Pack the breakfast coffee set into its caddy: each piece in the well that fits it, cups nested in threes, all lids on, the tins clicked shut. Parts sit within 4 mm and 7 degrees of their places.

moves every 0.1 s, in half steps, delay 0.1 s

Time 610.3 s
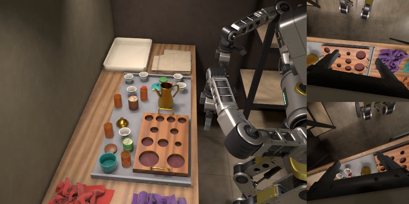C540 R589696539500600500475500403110e654627568 L558693452500600500475500403110e565645380

hold
B504500501
B513500504
B525500508
B537500512
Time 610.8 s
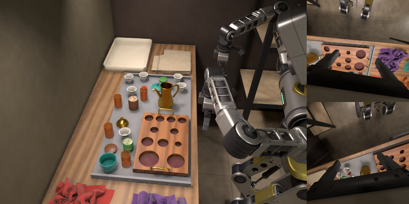C540 R585695540500600500476500403110e651627569 L555693452500600500476500403110e564645380

B547501515
B555501517
B560501518
B563501519
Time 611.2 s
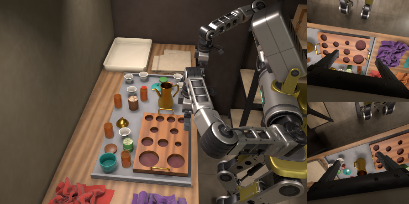C540 R559695541500600500481500402110e627627573 L533693452500600500481500402110e548645381

B562501519
B559501519
B554501517
B547501515
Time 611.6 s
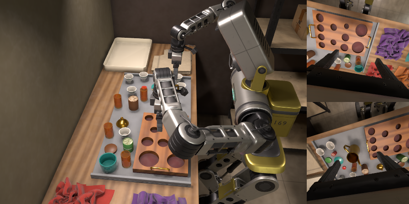C540 R527696541500600500486500401110e592627577 L507693450500600500487500401110e525645380

B537501512
B526500508
B513500504
hold
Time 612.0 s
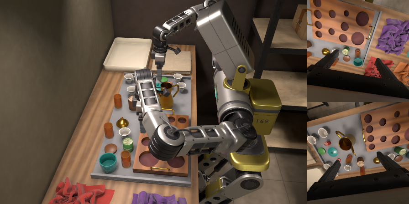C540 R510696540500600500490500401110e571627578 L492693449500600500490500401110e511645379

hold
hold
hold
hold
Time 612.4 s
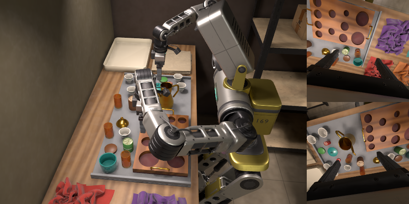C540 R510696540500600500490500401110e570627578 L493693449500600500490500401110e510645379

hold
E500502
E499517
E498541
E498558
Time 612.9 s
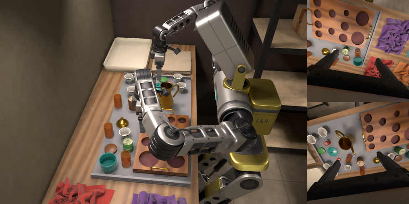C540 R510696540500600500490500401110e570627578 L492693449500600500490500401110e510645379

E498556
hold
hold
hold
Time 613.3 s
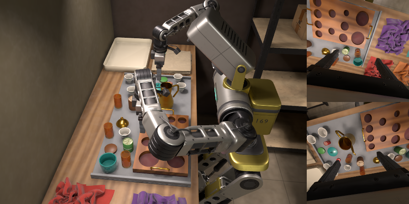C540 R510696540500600500490500401110e570627578 L492693449500600500490500401110e510645379

hold
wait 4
R499500504
R499498511501504502500
R500494519501508502500
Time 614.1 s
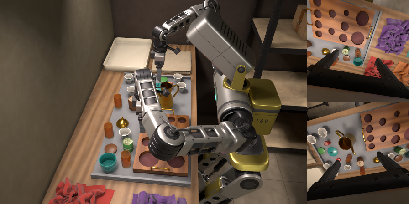C540 R510696540500600500490500401110e570628578 L492693449500600500490500401110e510645379

R500492527499510504500e521504506
R499492536499512504500e528504508
R499490544499514504500e529510512
R501490550500516506500e535514516
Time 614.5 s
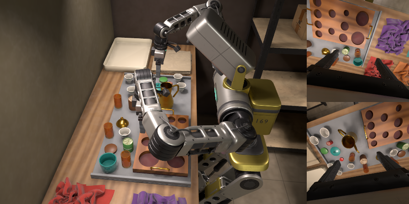C540 R510694546497600500482499402110e575629580 L492693449500600500490500401110e510646379

R505492555498518507500e539518517
R508494558496520508500e541524517
R508498560495520506500e541528518
R511502562494522506500e539534517
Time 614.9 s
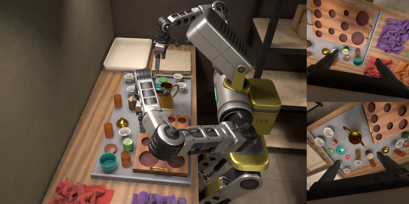C540 R511692558492600499469496405110e583633584 L492693449500600500490500401110e510645379

R512508559493522504500e540540519
R513512555491520505500e533546519
R514520550490518503500
R512528544488516502500e522554516
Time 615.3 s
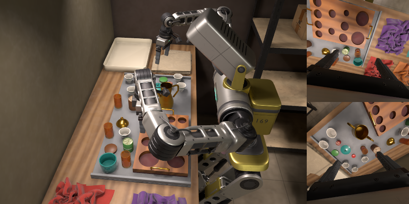C540 R513694571487599494454488412110e591642588 L492693449500600500490500401110e510645379

R507532536488514502500e513556515
R502536527487512500500e507562515
R497540516489508499500e498564513
R490544507489504497500e485560511
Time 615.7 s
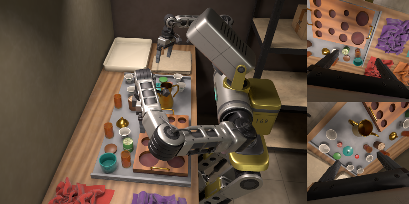C540 R515700579485598486445479419110e595655591 L492693449500600500490500401110e510645379

R483544499491502497500e478552509
R478540490492498496500e466550506
R474536483494494495500e461550504
R468532479494492495500e456540501 Le501498502
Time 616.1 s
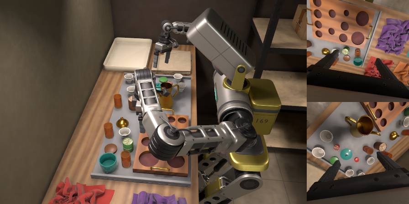C540 R511710579487597478444475421110e590667593 L492693449500600500490500401110e510645379

R465526475499492496500e449530499
R460520473503490495500e442522497
R460514473505488494500e444514495
R463508476507488496500e448504493
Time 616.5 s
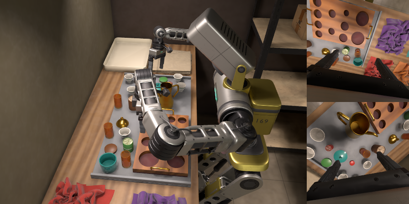C540 R504716574492597476448475418110e579675593 L492693449500600500490500401110e510645379

R466502477510488497500e447496492
R467498481511488496500e451492490
R470494484512490498500e457490490
R471492488512490498500e463486491
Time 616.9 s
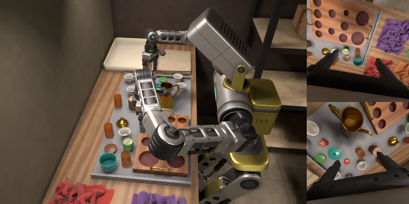C540 R496717569497598482455483412110e568675591 L492693449500600500490500401110e510645379

R474488489514492498500e461480489
R477486493514494498500e467482489
R482488495512494498500e474486491
R484490497511494501500e481486491 Le501498502
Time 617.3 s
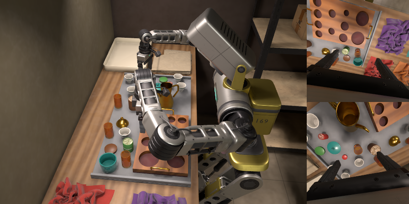C540 R490714567500600492461493408110e559671588 L492693449500600500490500401110e510645379

R487490498509496501500e487484493
R491490499506498500500
R494492500
R498498501502500499500
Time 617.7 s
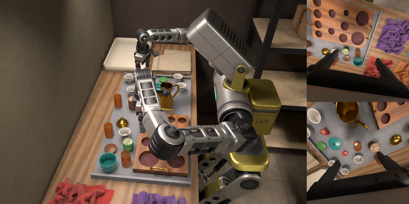C540 R487712566500600499464499407110e556668587 L492693449500600500490500401110e510645379

R500500500
hold
hold
R500516500500500500460
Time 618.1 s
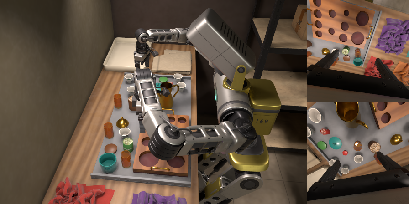C540 R487712567500600500464500407110e555668587 L492693449500600500490500401110e510645379

R500538500500500500460
R500568500500500500460
R500588500500500500483
R500590500
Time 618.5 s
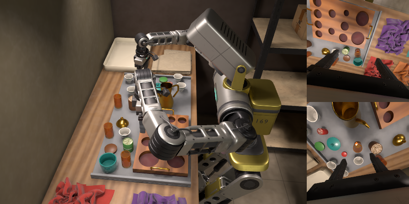C540 R487720566500600500464500407068e556670587 L492693449500600500490500401110e510645379

R500578500
R500558500
R500536500
R500516500
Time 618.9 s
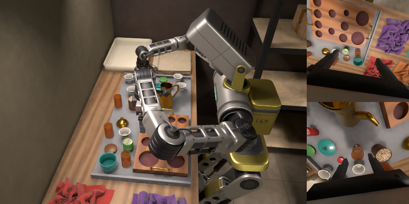C540 R487737566500600500464500407060e556676587 L492693449500600500490500401110e510645379

hold
hold
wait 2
R500518500
R500534500
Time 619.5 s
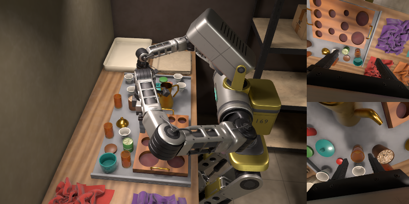C540 R487739566500600500464500407060e556676587 L492693449500600500490500401110e510645379

R500538500
R500530500
R502516499
hold
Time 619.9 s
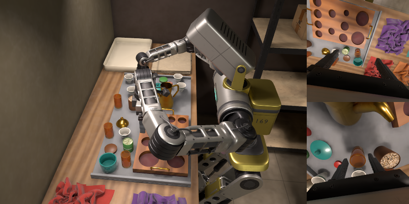C540 R487746567500600500464500407060e555679586 L492693449500600500490500401110e510645379

R500500500
R500500500500500500477
hold
R500500500
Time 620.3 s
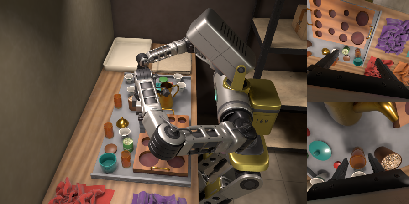C540 R487747567500600500464500407058e555679586 L492693449500600500490500401110e510645379

hold
R500496500
R500480500500500500494
R497456497
R489430487e491472499
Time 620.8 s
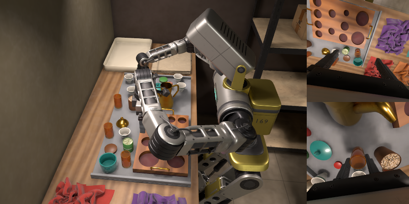C540 R487745567500600500464500407043e555678586 L492693449500600500490500401110e510645379

R481412472
R474416450
R468436431
R470464411
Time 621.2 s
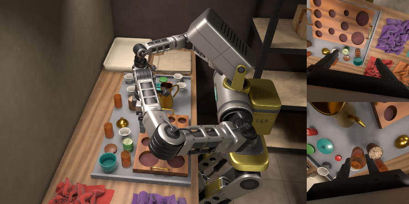C540 R483728560500600500464500407043e551673585 L492693449500600500490500401110e510645379

R481490401
R502510399
R523522400
R545528408
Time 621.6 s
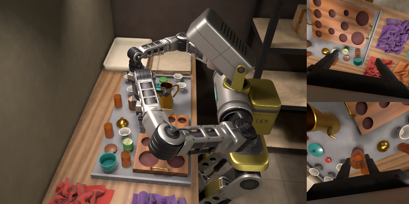C540 R480725539500600501464501407043e540672578 L492693449500600500490500401110e510645379

R559532421
R560538437
R553542454
R532538475
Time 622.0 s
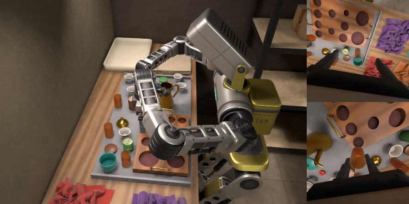C540 R491732521500600500464500407043e538676576 L492693449500600500490500401110e510645379

R512530492
R502516499
hold
R500500500
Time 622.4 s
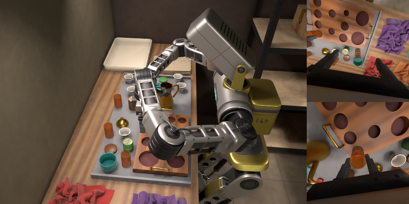C540 R495739518500600500464500407043e538679576 L492693449500600500490500401110e510645379

hold
R500502500
R498512501
R498526501e500504500
R500528500
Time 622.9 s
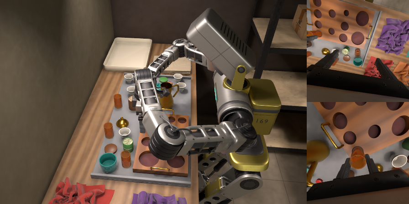C540 R495741518500600500464500407043e538679576 L492693449500600500490500401110e510645379

R500524500
hold
R500504500
hold
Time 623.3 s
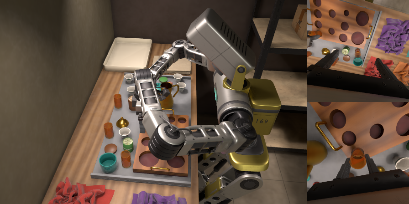C540 R495745518500600500464500407043e538681575 L492693449500600500490500401110e510645379

hold
R500500500500500500511
hold
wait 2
R501488502
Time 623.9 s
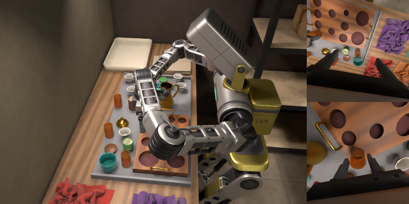C540 R495745518500600500464500407054e538681575 L492693449500600500490500401110e510645379

R497470503
R483452512501502502506
R462440527501506504500
R439450545502510506500
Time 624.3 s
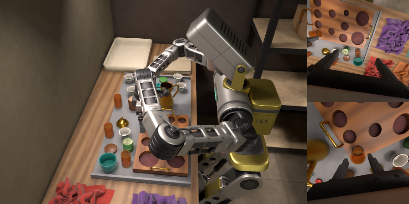C540 R494739519499600500463500407060e538678576 L492693449500600500490500401110e510645379

R421476556502512506500
R412496561504514507500
R409502564505516509500
R409506564505514509500
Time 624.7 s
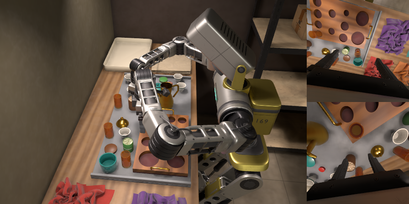C540 R478732531495600502455500411060e537675575 L492693449500600500490500401110e510645379

R409508564505514509500
R416514560504514507500
R426518553504512507500
R443522539504510507500
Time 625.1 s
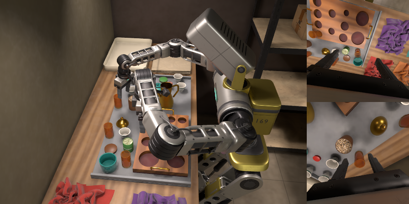C540 R458734545491599506445500416060e530676568 L492693449500600500490500401110e510645379

R465524523
R484520509503502501500
R495510504
hold
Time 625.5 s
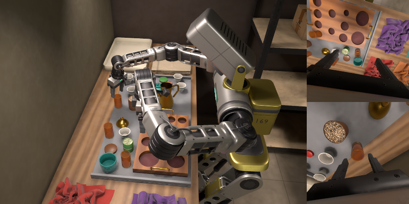C540 R450739551488599508441500419060e526678563 L492693449500600500490500401110e510645379

R500500500
hold
R499510498
R500528500
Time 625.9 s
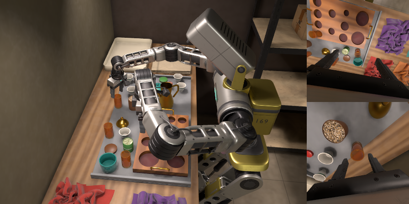C540 R450739551488599509441500419060e526678563 L492693449500600500490500401110e510645379

R500538500
R500534500
R500524500
hold
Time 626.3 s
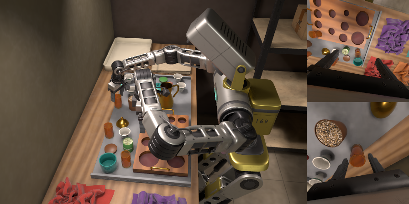C540 R450746551488599509441500419060e526681562 L492693449500600500490500401110e510645379

hold
R500500500500500500477
hold
hold
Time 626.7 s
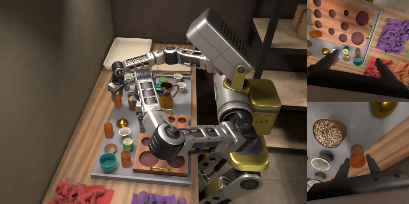C540 R450747551488599509441500419043e526682561 L492693449500600500490500401110e510645379

hold
R502496499
R502480499
R504456499
R513428494
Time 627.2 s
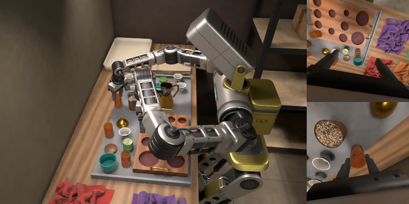C540 R450745551488599509441500419043e526681562 L492693449500600500490500401110e510645379

R525410486
R546412473
R564426463500500500500
R579448456e539472542
